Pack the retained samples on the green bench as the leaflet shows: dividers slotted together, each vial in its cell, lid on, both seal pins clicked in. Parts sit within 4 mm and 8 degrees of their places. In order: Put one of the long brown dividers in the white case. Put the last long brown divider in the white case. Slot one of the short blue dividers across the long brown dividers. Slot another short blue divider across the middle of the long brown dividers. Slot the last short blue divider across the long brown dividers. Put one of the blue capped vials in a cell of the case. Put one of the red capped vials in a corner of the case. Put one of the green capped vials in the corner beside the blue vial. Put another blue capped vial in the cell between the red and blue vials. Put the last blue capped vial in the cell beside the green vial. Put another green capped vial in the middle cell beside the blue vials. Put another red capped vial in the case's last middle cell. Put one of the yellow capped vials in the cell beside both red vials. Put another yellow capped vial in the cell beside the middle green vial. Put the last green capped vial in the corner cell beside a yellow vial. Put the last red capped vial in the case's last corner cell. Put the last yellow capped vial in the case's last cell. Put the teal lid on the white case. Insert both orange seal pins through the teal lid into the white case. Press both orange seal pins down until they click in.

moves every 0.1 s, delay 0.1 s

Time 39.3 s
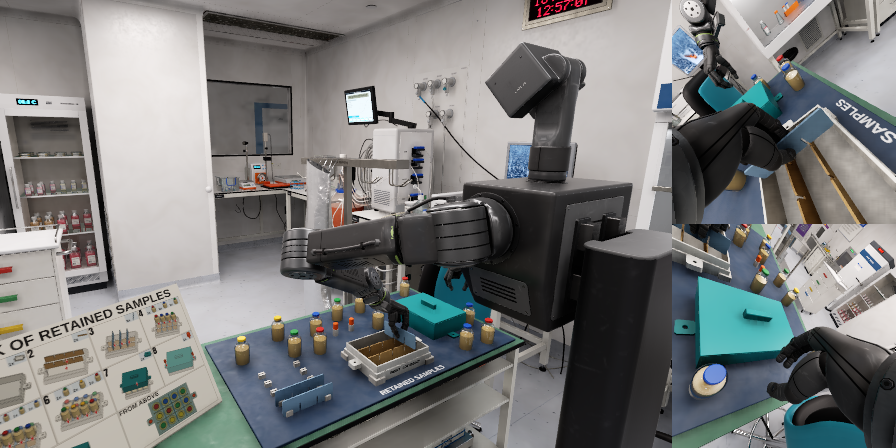C513 R604625561499600500402499522029t513518604i520560606m505560605r492534556l482533550e678545518 L543636499509600498415506447000t513468604i520455605m505455605r492465551l482466546e482558436

L502506497506500504500
L501504497
hold
hold
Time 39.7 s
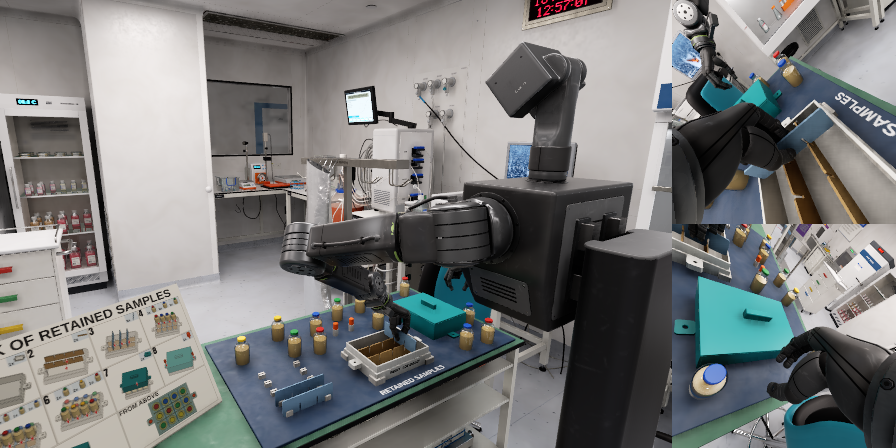C513 R604625561499600500402499522029t513518604i520560606m505560605r492534556l482533550e678545519 L544637499505600504415506448000t513468604i520455605m505456605r492465551l482466546e482555437

L501500498501500500500
hold
hold
hold
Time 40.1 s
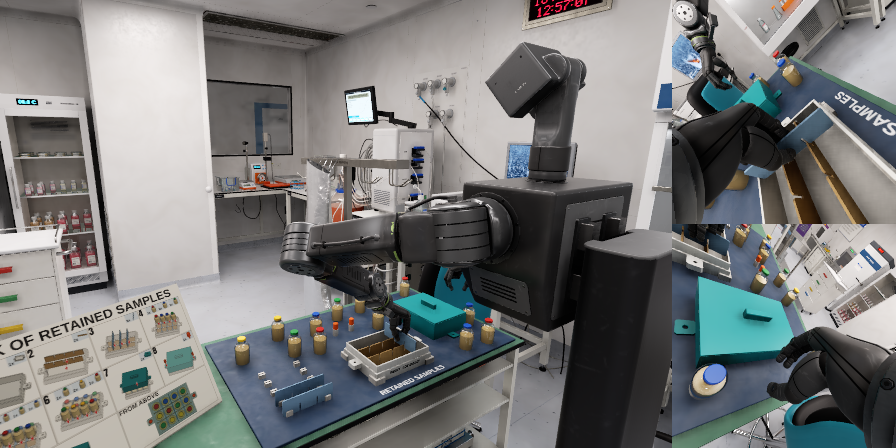C513 R604625561499600500402499522029t513518604i520560606m505560605r492534556l482533550e678545519 L544638499505600504415506448000t513468604i520456605m505456605r492465551l482466546e482555437

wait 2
L500502498
L500505498
L500508499500499500500
L500510499
L500513499
